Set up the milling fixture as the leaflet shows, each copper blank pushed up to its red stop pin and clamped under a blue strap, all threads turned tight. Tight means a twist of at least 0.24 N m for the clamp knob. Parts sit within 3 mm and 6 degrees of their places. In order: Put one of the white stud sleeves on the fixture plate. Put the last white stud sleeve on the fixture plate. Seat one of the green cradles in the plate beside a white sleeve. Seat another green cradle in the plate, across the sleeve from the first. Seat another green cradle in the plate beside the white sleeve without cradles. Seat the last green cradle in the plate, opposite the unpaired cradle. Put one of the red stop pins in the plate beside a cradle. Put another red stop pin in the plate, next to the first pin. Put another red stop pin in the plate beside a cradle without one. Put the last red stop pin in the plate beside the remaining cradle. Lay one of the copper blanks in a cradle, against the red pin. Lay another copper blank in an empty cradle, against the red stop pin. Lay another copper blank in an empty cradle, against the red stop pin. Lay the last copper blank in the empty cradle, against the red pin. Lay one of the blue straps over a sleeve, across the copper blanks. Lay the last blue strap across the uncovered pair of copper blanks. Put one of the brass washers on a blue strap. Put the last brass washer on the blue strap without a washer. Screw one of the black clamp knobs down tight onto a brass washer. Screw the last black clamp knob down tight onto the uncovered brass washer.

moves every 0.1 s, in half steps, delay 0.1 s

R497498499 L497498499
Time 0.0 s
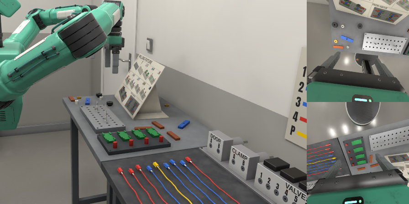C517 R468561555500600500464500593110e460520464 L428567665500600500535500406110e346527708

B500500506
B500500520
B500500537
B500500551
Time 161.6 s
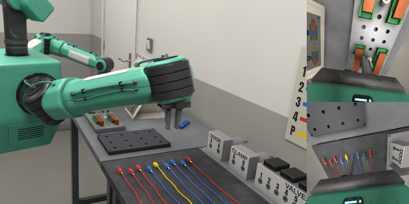C517 R528605522500600500591500541025e516539431 L450627639500600500408500460021e366555675

hold
hold
L497498499500500500510
L497498499500500500507
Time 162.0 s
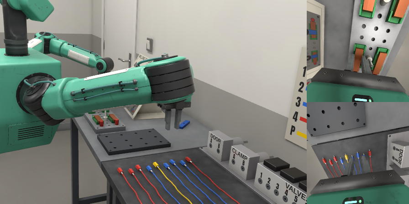C517 R528605522500600500591500541025e516539431 L450627639500600500408500460026e365554675

hold
hold
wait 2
L498472501500502500500
L496444506500504500500
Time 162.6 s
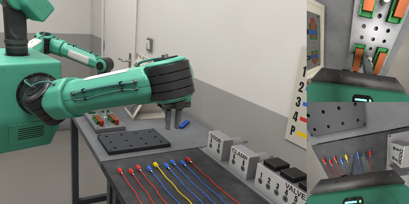C517 R528605522500600500591500541025e516539431 L450626639500600500408500460028e365554675

L484432522500508500500
L471434543500510500518
L459456566500510500500e436494499
L451478578500512500500
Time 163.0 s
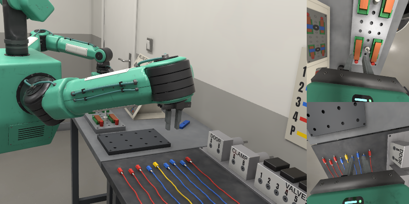C517 R528605522500600500591500541025e516539431 L446612646500600500406500466045e355551674

L447492584500512500500
L448498586500512500500
L447500584502510499500
L447498584502510499500e448514492
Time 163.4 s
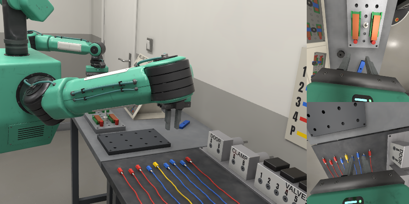C517 R528605522500600500591500541025e516539431 L436611663500600499404500474046e343555674

L447498584501512502500e455510491
L448504582501512502500e459512492
L452524571502508499500
L461544556502506499500
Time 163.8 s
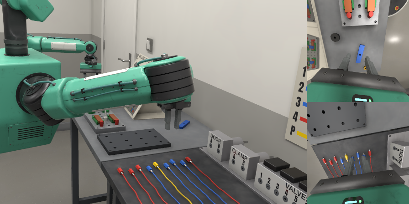C517 R528605522500600500591500541025e516539431 L423612683500600500402500483046e329559671

L479560522
L499564492
L506552480
L505532482
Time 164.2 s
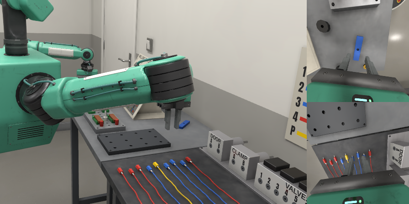C517 R528605522500600500591500541025e516539431 L420625687500600500401500485046e328563671

L501514488
hold
hold
hold
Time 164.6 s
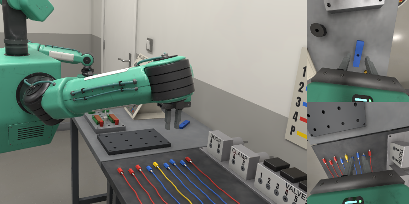C517 R528605522500600500591500541025e516539431 L421629685500600500401500485046e329563671

L499510498
L498524496
L498530496
L498526496
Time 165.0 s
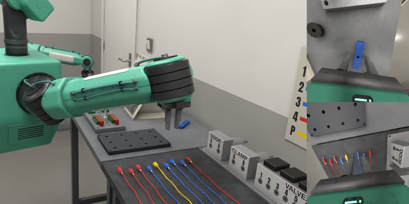C517 R528605522500600500591500541025e516539431 L421633685500600500401500484046e329564671

L499514498
hold
L499500498500500500466
hold
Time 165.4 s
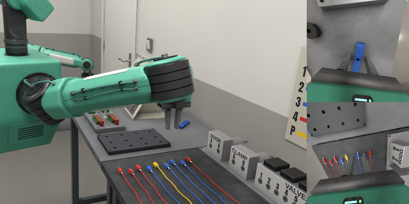C517 R528605522500600500591500541025e516539431 L421635685500600500401500484034e329565672

hold
L497500499
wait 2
L497472499500482500500e502484499
L497444499500462500500e499480498
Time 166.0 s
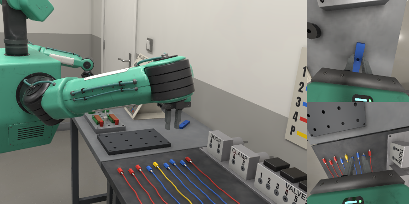C517 R528605522500600500591500541025e517539431 L421635685500600500401500485023e329565672

L500422496500450500500
L501416493500442500500
L508418479500438500500
L514430463500438500500
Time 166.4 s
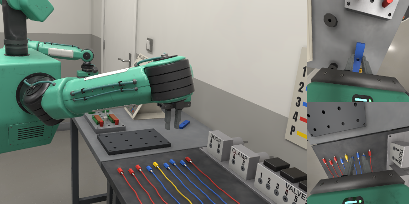C517 R528605522500600500591500541025e516539431 L421618684501600500416501445023e328560671

L522448447498438501500
L528466433498438501500e531478506
L530484424501438502500e538478507
L531494421500438500500e540478507
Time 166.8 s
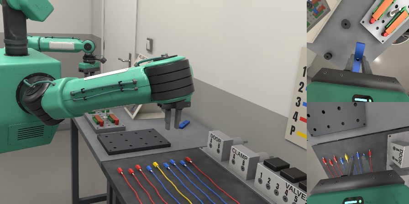C517 R528605522500600500591500541025e517539431 L426608672500600500451500413023e334556672

L531498421500438500500
L531498421500438500500
L531498421499438498500
L532498423499438498500e554476503
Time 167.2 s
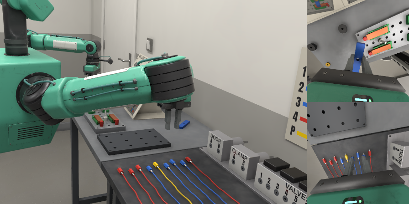C517 R528605522500600500591500541025e517539431 L434608655500600501496501400023e344552673

L532498423498438501500e560474502
L528500424498442501500e561476500
L522512440499464498500
L514522461499486498500
